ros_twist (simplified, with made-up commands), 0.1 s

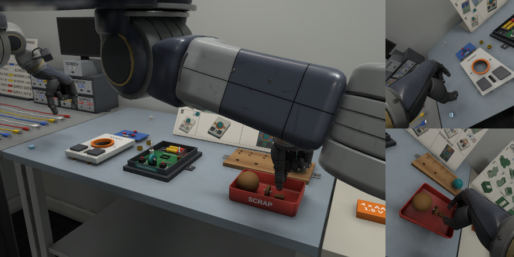R 373 -345 53, 0 0 -100, 100 0 0, 13, tips 15 27 124, 15 67 126, 6 44 74, -10 40 66, -21 39 60. L 355 314 137, 1 0 -100, -100 7 -1, 29, tips 15 -18 124, 15 -80 126, 6 -44 75, -10 -40 66, -21 -39 60. Base. Camera -270 -466 382, 83 45 -32, 48 -88 0

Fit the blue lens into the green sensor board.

right_twist: {linear: {x: 0.000, y: 0.000, z: 0.052}, angular: {x: 0.00, y: 0.00, z: 0.00}}
right_gripper: {position: 0.012}
right_thumb: {thumb_x: 0.000, thumb_y: 0.000, thumb_z: 0.000}
right_index: {index_x: 0.000, index_y: 0.000, index_z: 0.000}
right_middle: {middle_x: 0.000, middle_y: 0.000, middle_z: 0.000}
right_ring: {ring_x: 0.000, ring_y: 0.000, ring_z: 0.000}
right_little: {little_x: 0.000, little_y: 0.000, little_z: 0.000}
left_twist: {linear: {x: -0.015, y: 0.050, z: -0.019}, angular: {x: 0.00, y: 0.00, z: -0.15}}
left_gripper: {position: 0.018}
left_thumb: {thumb_x: 0.000, thumb_y: 0.000, thumb_z: 0.000}
left_index: {index_x: 0.000, index_y: 0.019, index_z: 0.001}
left_middle: {middle_x: 0.000, middle_y: 0.000, middle_z: 0.000}
left_ring: {ring_x: 0.000, ring_y: 0.000, ring_z: 0.000}
left_little: {little_x: 0.000, little_y: 0.000, little_z: 0.000}
cmd_vel: {linear: {x: 0.000, y: 0.000}, angular: {z: 0.00}}
